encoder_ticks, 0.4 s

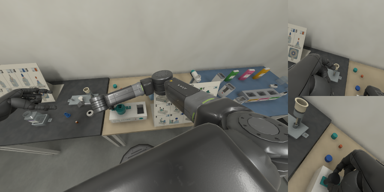R joints 67 5 -95 91 32 -95 108, 443 50 126, 0 1 -100, 94 -34 0, 11, tips 16 29 124, 15 66 126, 7 45 63, -10 42 56, -22 42 51. L joints 9 84 -4 134 70 -44 82, 404 239 369, 18 -69 -70, -97 -25 0, 54, tips 16 0 125, 15 -93 126, 6 -44 74, -10 -40 66, -22 -39 59. Torso joints 371. Base. Head -23 54. Camera 60 -25 693, 53 -23 -81, -39 -92 0
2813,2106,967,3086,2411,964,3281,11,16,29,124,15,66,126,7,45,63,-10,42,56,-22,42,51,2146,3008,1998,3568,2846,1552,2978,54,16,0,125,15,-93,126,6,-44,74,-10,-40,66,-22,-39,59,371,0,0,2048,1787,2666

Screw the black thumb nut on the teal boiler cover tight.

2791,1978,1021,2884,2495,770,3566,0,18,47,119,18,47,119,7,45,63,-10,42,56,-22,42,51,2151,3007,1997,3570,2847,1548,2980,54,16,1,125,15,-93,126,6,-44,74,-10,-40,65,-22,-39,59,370,0,0,2048,1787,2665
